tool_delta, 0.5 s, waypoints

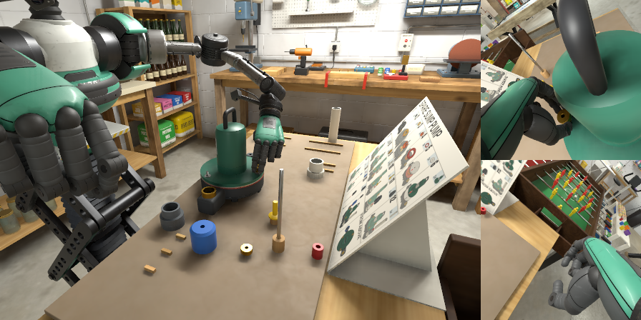R -148 130 202, 0 100 1, 94 0 -35, 14, tips 18 26 107, 17 68 108, 7 43 74, -10 41 66, -22 39 60. L 38 340 666, -15 99 -7, 4 8 100, 19, tips 15 -28 124, 24 -61 126, 7 -63 125, -10 -40 66, -21 -39 59. Base. Camera 1254, -1 43 90, 100 3 0

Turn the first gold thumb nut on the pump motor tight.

R500501500500500500501t500500500i500500500m500500499r500500500l500500500 L499501501483509604481t502471490i498514494m498515494r500500495l501499496
